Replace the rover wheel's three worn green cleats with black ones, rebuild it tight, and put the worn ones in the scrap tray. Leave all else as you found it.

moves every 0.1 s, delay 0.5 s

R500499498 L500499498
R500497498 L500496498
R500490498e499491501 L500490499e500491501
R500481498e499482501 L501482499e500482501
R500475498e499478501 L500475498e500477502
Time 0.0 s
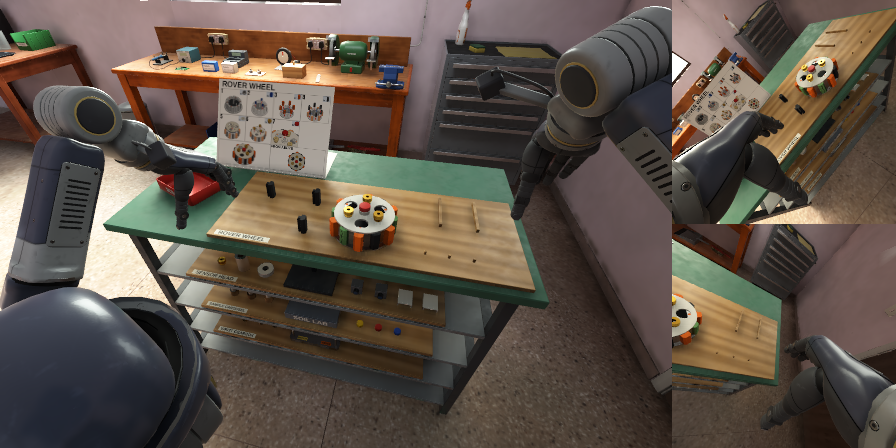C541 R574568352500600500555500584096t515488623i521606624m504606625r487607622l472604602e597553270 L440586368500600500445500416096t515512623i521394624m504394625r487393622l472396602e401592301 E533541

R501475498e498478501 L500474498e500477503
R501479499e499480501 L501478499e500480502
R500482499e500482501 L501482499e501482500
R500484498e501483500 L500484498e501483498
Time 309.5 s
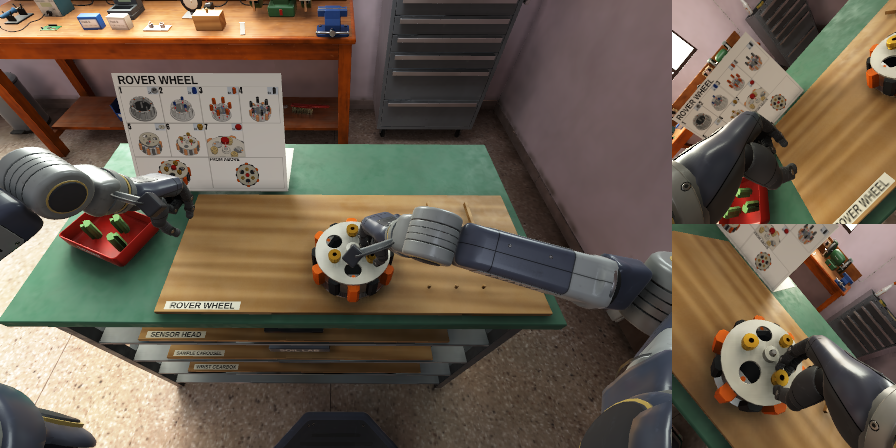C552 R519634338499600500472500596018t513530624i524563625m506563625r490542557l478541551e603587291 L426614344500600500473500404016t515475624i515431626m506457574r490460566l479461559e373567255 E500552

hold
R501499499500499499500t510518494i498491497m499490496
R500499499500493499500t503506499i499497499m500497499
R500499499500487500500t499499500i500501500m500501500
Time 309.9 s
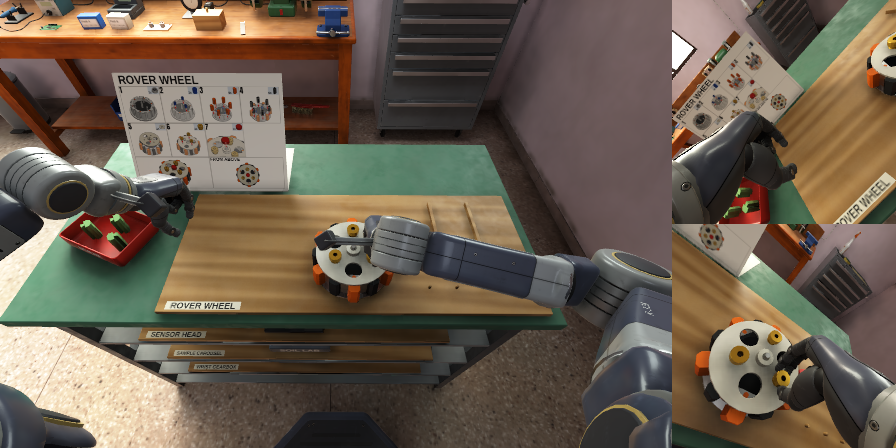C552 R519634338500600500507500600016t507532623i524562625m506564625r490543556l478542551e594593296 L426615344500600500473500404016t515475624i515431626m506457574r490460566l479461559e374567255 E500552

R500499499500490501500t499498500i500502500m500503500
Rt499497500i500503500m500504500
Rt499497500i500503500m500504500
Rt503494500i500505500m500505500r500499502l501498502
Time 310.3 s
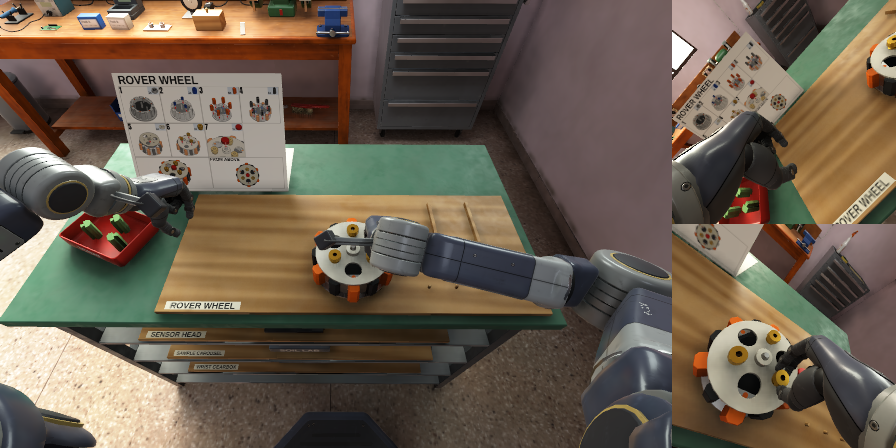C552 R519634338500600501507499600016t508532623i524563625m506563625r490543556l478542551e594593296 L426615344500600500473500404016t515475624i515431626m506457574r490460566l479461559e373567255 E500552

Rt505496501m500503500r500498506l500499503
R501499499t506497501r500499505l501498505
R501495499t504499501i499501500l500499503
R501489499t503498500i499502500m500502500r500500502
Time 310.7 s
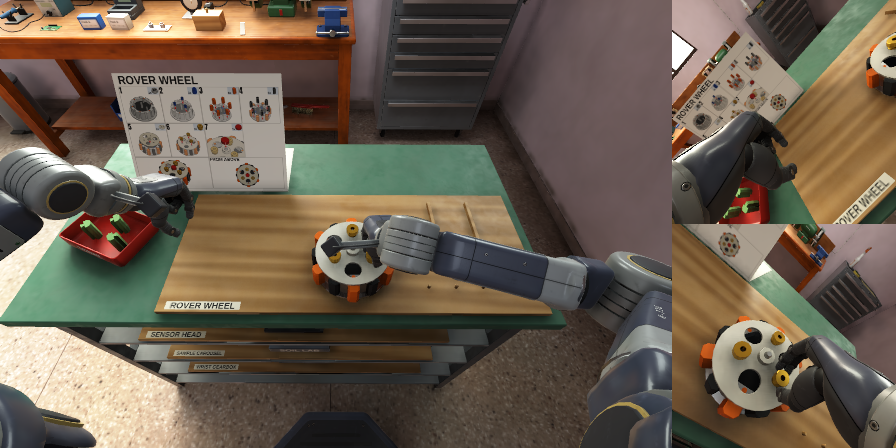C552 R518634338500600501495499600022t507529623i524565625m506566625r490543556l478542551e597592295 L426615344500600500473500404016t515475624i515431626m506457574r490460566l479461559e373567255 E500552

R507485503500495500500t502497500i500503500m500503500r500500502l500500502e507488500
R515484509500489500500r500500502e520482492
R527489519499481500500r500500502
R538497527499474500500r500500502l500500502
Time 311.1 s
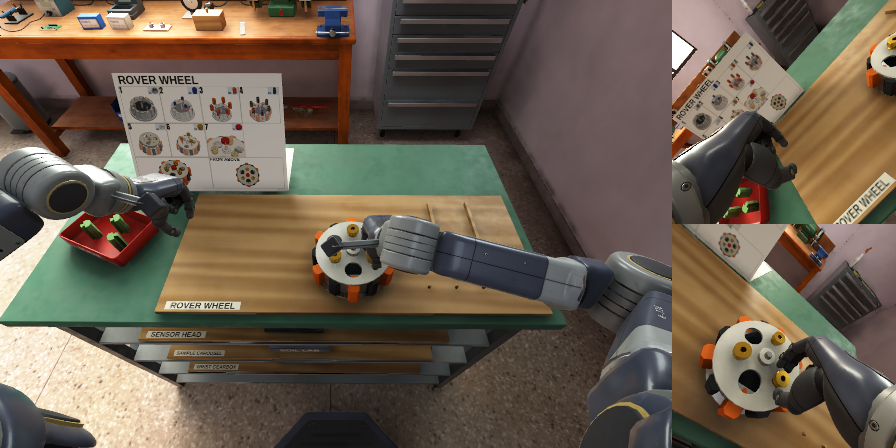C552 R518634338499600500495499600031t512524624i524570625m506570625r490541561l478540554e597592294 L426615344500600500473500404016t515475624i515431626m506457574r490460566l479461559e373567255 E500552

R540506528500473500500
R536515525501475501500r500499501l501500501
R527525519501482501500
R518532512501489500500e502507492
